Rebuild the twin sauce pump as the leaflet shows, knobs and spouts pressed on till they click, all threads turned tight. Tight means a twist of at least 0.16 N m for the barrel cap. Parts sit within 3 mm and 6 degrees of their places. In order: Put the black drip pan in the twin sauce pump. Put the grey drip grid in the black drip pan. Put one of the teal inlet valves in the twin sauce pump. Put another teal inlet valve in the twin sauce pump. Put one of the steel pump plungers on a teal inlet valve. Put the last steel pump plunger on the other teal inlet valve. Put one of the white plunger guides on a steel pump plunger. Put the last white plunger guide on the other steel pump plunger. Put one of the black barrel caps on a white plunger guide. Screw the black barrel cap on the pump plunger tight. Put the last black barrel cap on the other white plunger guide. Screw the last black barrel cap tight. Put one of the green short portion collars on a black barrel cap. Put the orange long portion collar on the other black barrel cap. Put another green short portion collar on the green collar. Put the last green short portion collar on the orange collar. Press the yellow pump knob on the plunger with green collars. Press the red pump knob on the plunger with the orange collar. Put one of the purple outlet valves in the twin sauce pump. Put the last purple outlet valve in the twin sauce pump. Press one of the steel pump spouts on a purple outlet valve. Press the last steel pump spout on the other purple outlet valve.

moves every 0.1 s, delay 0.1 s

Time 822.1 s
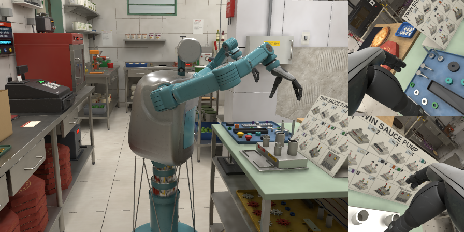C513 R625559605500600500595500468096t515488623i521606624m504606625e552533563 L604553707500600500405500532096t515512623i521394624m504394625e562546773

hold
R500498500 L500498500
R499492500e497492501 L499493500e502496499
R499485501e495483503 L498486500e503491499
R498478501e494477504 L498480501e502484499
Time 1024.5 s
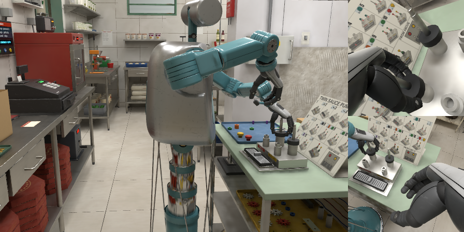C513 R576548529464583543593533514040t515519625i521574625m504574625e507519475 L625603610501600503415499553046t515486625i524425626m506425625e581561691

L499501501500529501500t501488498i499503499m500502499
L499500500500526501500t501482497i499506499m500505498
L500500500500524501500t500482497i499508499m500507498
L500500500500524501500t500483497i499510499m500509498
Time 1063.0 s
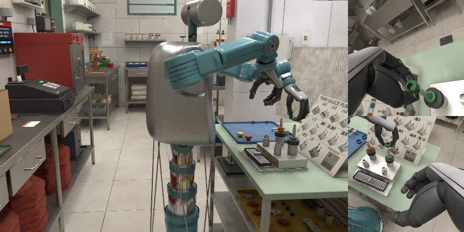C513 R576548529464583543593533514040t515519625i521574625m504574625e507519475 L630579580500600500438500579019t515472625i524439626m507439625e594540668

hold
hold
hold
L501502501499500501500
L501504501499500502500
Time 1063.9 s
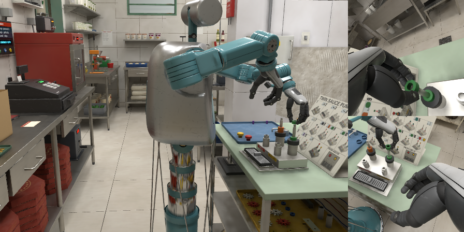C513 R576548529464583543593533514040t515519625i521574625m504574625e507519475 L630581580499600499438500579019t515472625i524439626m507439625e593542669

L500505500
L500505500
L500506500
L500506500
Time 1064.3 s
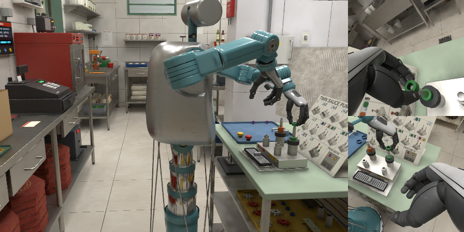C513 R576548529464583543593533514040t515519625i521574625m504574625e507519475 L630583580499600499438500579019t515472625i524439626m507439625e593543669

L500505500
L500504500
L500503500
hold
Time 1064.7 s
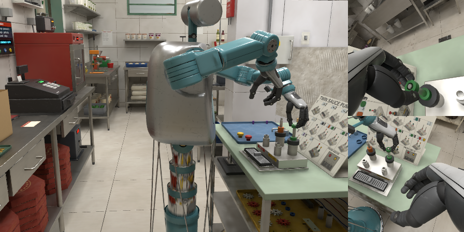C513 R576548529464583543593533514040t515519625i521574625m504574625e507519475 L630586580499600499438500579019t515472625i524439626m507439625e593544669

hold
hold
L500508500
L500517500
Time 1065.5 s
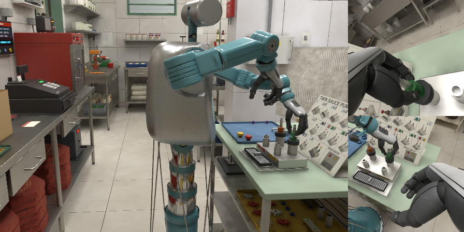C513 R576548529464583543593533514040t515519625i521574625m504574625e507519475 L630595580499600499438500579019t515472625i524439626m507439625e591549668

hold
hold
hold
Lt500495499i500502499m500502499
Lt501500500i500501500m500501500
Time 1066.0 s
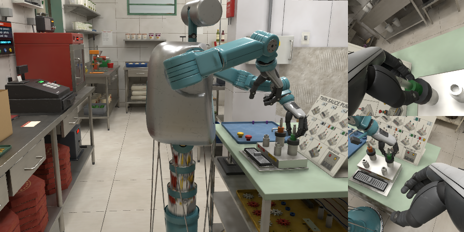C513 R576548529464583543593533514040t515519625i521574625m504574625e507519475 L630596580499600499438500579019t515472625i524438626m507438625e591549668

Lt500501500i500499500m500499500
Lt500502500i500498500m500498500
Lt500502500i500497500m500497500
Lt500503500i500497500m500497500
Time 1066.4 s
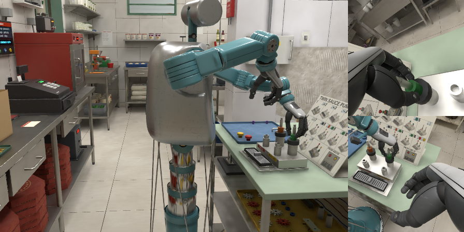C513 R576548529464583543593533514040t515519625i521574625m504574625e507519475 L630596580499600499438500579024t515475625i524436626m507436625e591549668

Lt500505500i500492500m500492500
Lt500503500
hold
hold
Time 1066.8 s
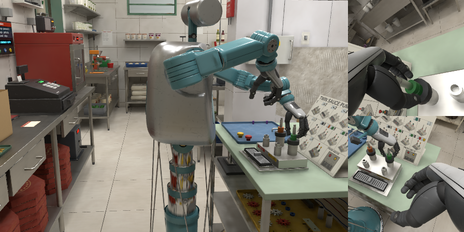C513 R576548529464583543593533514040t515519625i521574625m504574625e507519475 L630596580499600499438500579034t515478625i524428626m507428625e591549668

Lt500499500
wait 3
L500490500
L500478500t500495500i500504500m499503500e505486502
L500467500t500493500i500506500m499505500
L500462502i500506500m500505500
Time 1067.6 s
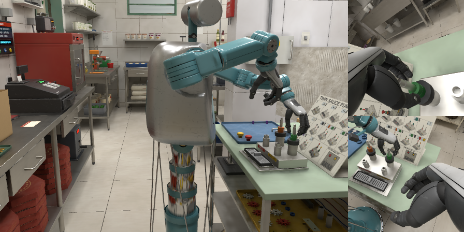C513 R576548529464583543593533514040t515519625i521574625m504574625e507519475 L630587580499600499438500579027t515474625i524432626m506431626e592544669

L502467511500497500500t500494500i500506500m500505500
L505476523500494500500t500495500i500506500m500505500
L509488538500491501500t500494500i500506500m500505500
L511496549500489501500t500494500i500507500m500506500
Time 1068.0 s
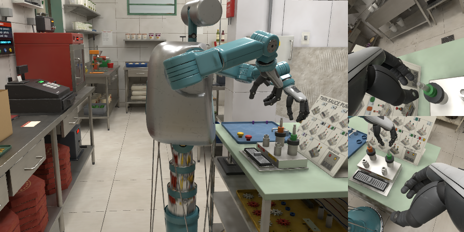C513 R576548529464583543593533514040t515519625i521574625m504574625e507519475 L631577587499600499434500575016t515468625i524438626m506437626e593540677

L512503554500487500500t500494500i500507500m500506500
L512506554501487500500t500494499i500507499m500506499e490501541
L512509553501487500500t500494499i500506499m500506499e488501538
L512510553501487500500t500495500m500505500e486502536
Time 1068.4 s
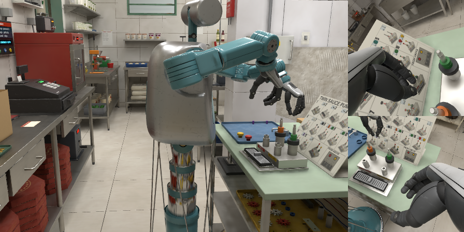C513 R576548529464583543593533514040t515519625i521574625m504574625e507519475 L637579613499600499419500559000t515460624i524447625m506445625e589541694

L512512553501487500500m500504500e484504534
L512512553500487500500t500498499i499502500m500500499e483503532
L511513552500487500500t500493498i499504499m500502499
L512513552500488500500t500491497i498505499m500503499
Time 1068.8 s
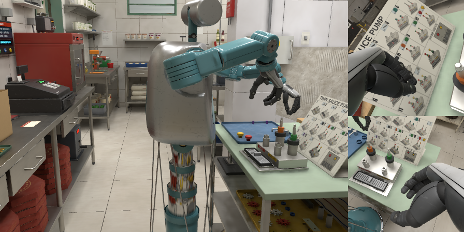C513 R576548529464583543593533514040t515519625i521574625m504574625e507519475 L641583633500600499410500545000t515458625i524448626m506447625e582543708

L512514552501488500500t500496499i499503499m500501500
L512514553501487500500m500501500
L511515552501487500500i500502499
L512515552500487500500
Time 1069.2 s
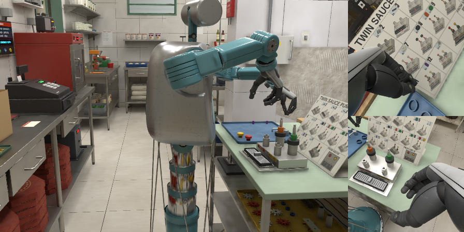C513 R576548529464583543593533514040t515519625i521574625m504574625e507519475 L646589655500600499404500527000t514458625i523451625m506448625e574544718

L512515552500487500500e485498516
L511515552500487500500t501496499e487497514
L511515552501488500500
L511516551501488500500t501497499i500499500
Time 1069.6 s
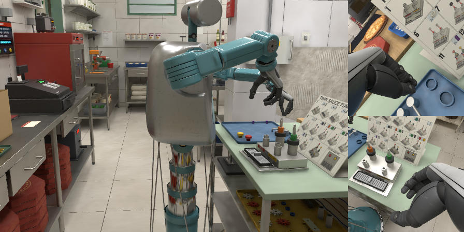C513 R576548529464583543593533514040t515519625i521574625m504574625e507519475 L651596677499600499400500508000t514458625i524452625m506448625e568544724

L512517551501487500500
L512518552500487500500
L512518552500488499500
L511518550501488499500
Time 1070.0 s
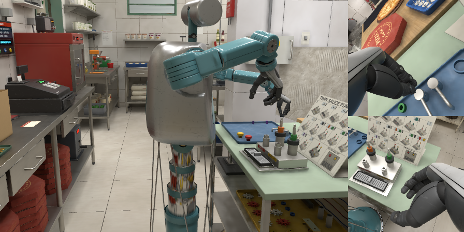C513 R576548529464583543593533514040t515519625i521574625m504574625e507519475 L656603700499600499401499490000t514459625i523452625m506448625e565545725

L510519545501489500500
L509519538501490500500t500496498e506503494
L506516526501493500500
L503512514m500501499
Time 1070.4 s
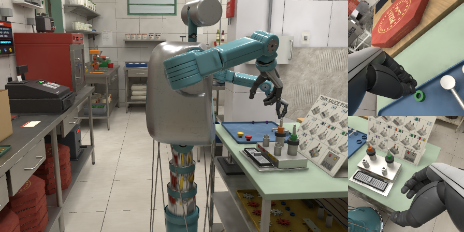C513 R576548529464583543593533514040t515519625i521574625m504574625e507520475 L660611718499600500403499475000t514459624i523452625m506448625e567547723

L501507505500499499500t501495499
hold
L500500500m500501500
hold
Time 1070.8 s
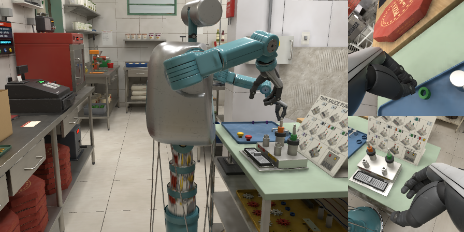C513 R576548529464583543593533514040t515519625i521574625m504574625e507520475 L661614720500600500404500473000t514459625i523452625m507448625e567547723

hold
Lt500496498i501498500
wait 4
L500509500
L500517499
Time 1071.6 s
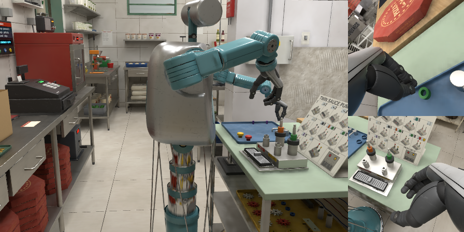C513 R576548529464583543593533514040t515519625i521574625m504574625e507520475 L661614720500600500404500473000t514459624i524452625m507449625e567548722

L500521499
L500520499
L500516499
L499510500t501495499
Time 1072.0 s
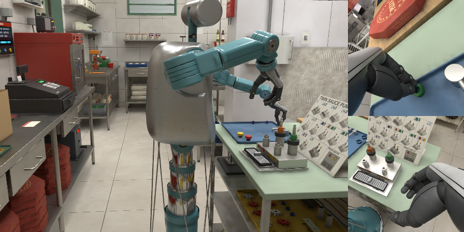C513 R576548529464583543593533514040t515519625i521574625m504574625e507520475 L661623720500600500404500473000t514459624i524452625m507449625e569552719

L496505502
L492502503
L489501504t500496499
L489501504t501494498i500500499m500502499
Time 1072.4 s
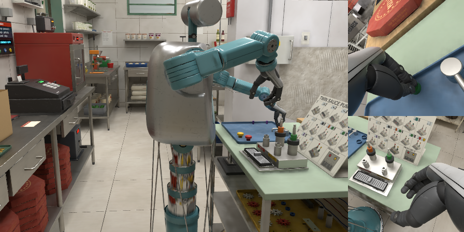C513 R576548529464583543593533514040t515519625i521574625m504574625e507520475 L659624721500600500404500473000t514458624i524452625m507449625e566552721

L492500502t501491497i500501499m500503499
L495499501
L498494501
L499487501t502492498i500498501m499501499
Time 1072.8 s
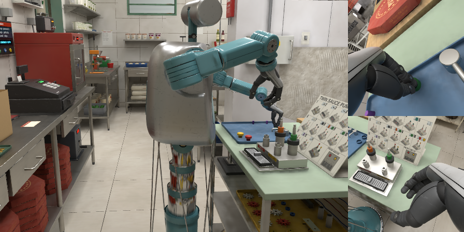C513 R576548529464583543593533514040t515519625i521574625m504574625e507520475 L656624721500600500404500473000t514458624i524452625m507449625e564551724

L500481500t501499500i501493502m500496500
L500480500t501512501i501485502m500486501
L500484500t501522500i501479500m500481500
L500490500t500520500i500482500m500483500
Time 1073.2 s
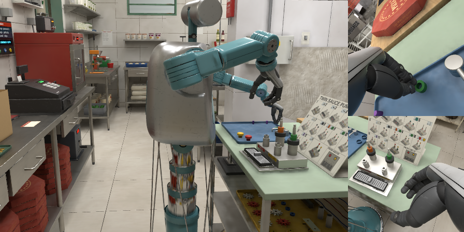C513 R576548529464583543593533514040t515519625i521574625m504574625e507520475 L656616721500600500404500473007t515463625i525443627m507440625e563548726

L500495500i499487499
Li499495499
hold
hold
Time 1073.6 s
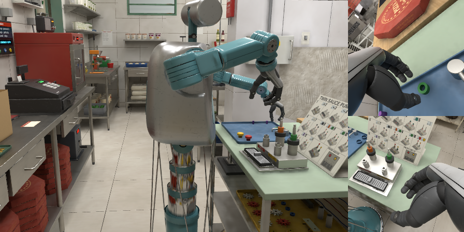C513 R576548529464583543593533514040t515519625i521574625m504574625e507520475 L656614721500600500404500473037t515479625i524427625m507427625e562548727

L501500500500497500500
L501500500500493500500
L501500500500488500500e506500496
L501500500500484500500
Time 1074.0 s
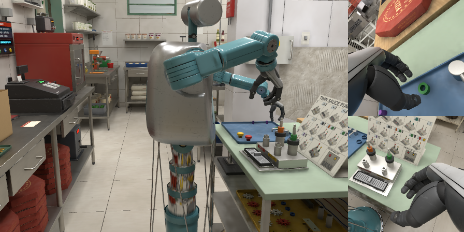C513 R576548529464583543593533514040t515519625i521574625m504574625e507519475 L656614722500600500406500466037t515479625i524427625m507427625e563548726

L502499499500483500500
L502499499500483500500
L502499500501482500500
L501499499501482500500
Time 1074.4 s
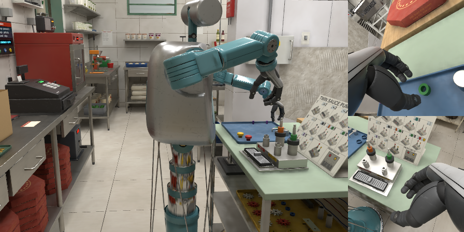C513 R576548529464583543593533514040t515519625i521574625m504574625e507519475 L656614721500600500417500444037t515479625i524427625m507427625e567549722

L501499499500482500500
L502499500500482500500
L502499500500482500500
L501499499500483500500
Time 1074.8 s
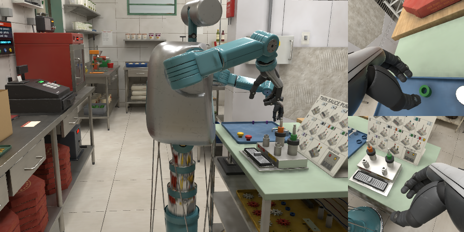C513 R576548529464583543593533514040t515519625i521574625m504574625e507519475 L657614721500600500436500424037t515479625i524427625m507427625e571551717

L501500499500483501500
L502500499501482501500
L502500499501482500500
L501500500500483500500
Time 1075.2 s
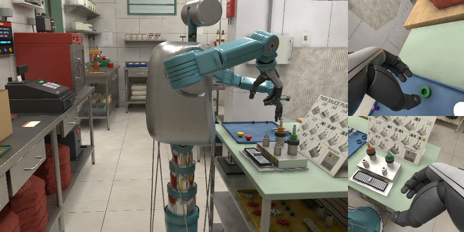C513 R576548529464583543593533514040t515519625i521574625m504574625e507519475 L658613721500600500458500409037t515479625i524427625m507427625e577551710

L501501500500484500500
L501501499500486500500
L501502499501490500500
L501502500501494500500
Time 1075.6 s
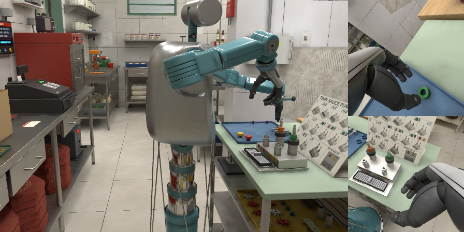C513 R576548529464583543593533514040t515519625i521574625m504574625e507519475 L658614721500600499479499402037t515479625i524427625m507427625e581551703

L500502500
hold
hold
hold
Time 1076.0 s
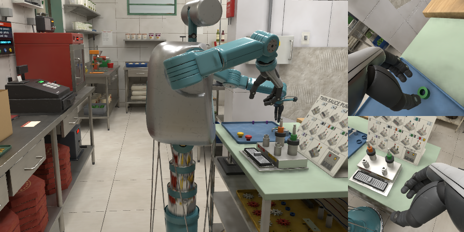C513 R576548529464583543593533514040t515519625i521574625m504574625e507519475 L658614721500600500483500402037t515479625i524427625m507427625e582551702

L500510501
L500519501
L500525500
L501525500
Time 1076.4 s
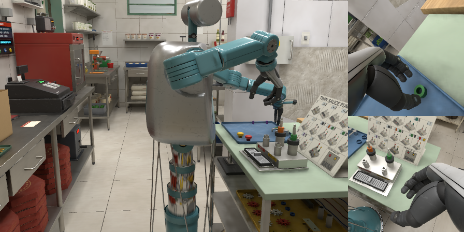C513 R576548529464583543593533514040t515519625i521574625m504574625e507519475 L658621721500600500483500402037t515479625i524427625m507427625e583553698

L500519499
L500512499
L500506500
hold
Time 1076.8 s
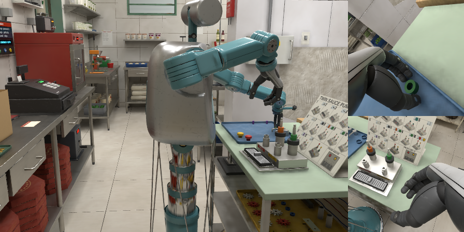C513 R576548529464583543593533514040t515519625i521574625m504574625e507519475 L658627721500600500482500402038t515480625i524427625m507427625e585554692

hold
Lt501495500i500503500m500503500
Lt501493500i500505500m500505500
Li500505500m500505500
Lt500494500i500505500m500505500
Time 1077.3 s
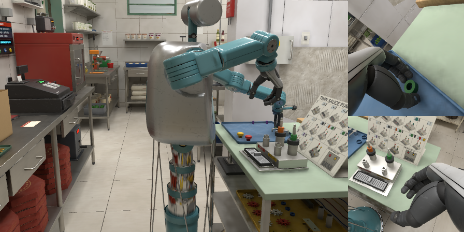C513 R576548529464583543593533514040t515519625i521574625m504574625e507519475 L658627721500600500482500402028t515475625i524432625m507431625e585554692

Lt500495500i500505500m500505500
Lt500495500i500505500m500505500
Lt500494500i500505500m500505500
Lt500499500i500505500m500501500
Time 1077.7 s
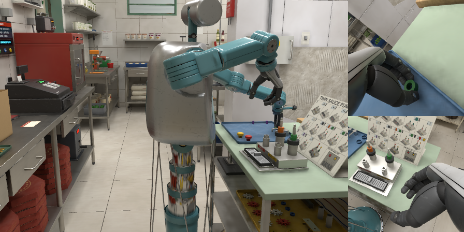C513 R576548529464583543593533514040t515519625i521574625m504574625e507519475 L658627721500600500482500402020t515472625i524437626m507436626e585554692

Lt500497499i500501500m500501500
Lt500492498i499502499m500503499
Lt501488497i499503499m499505498
Lt501489497
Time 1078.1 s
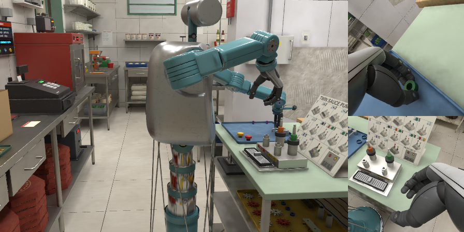C513 R576548529464583543593533514040t515519625i521574625m504574625e507519475 L658627721500600500482500402018t515471625i524438626m507436626e585554692

hold
Li499505498m500505498
hold
hold
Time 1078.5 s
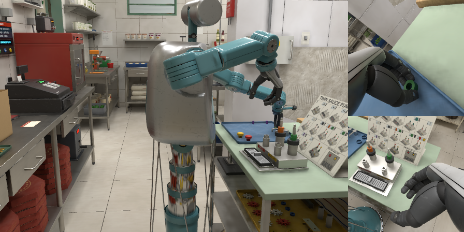C513 R576548529464583543593533514040t515519625i521574625m504574625e507519475 L658627721500600500482500402018t515470624i524438625m506437625e584554692

L500491499
L499480496500501500500e493494523
L496471487500505500500t500493499i500503500m500504499e488493533
L493468476499508500500t500492498i500503499e486495532
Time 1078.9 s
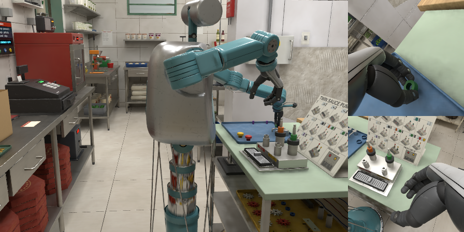C513 R576548529464583543593533514040t515519625i521574625m504574625e507519475 L658620718500600500479500402018t515470625i524438625m506437625e581552701

L489468465499511501500t500491498i499504499m500505498e487496527
L487469458500514501500
L486472453500515500500
L486474452499516500500t501490498
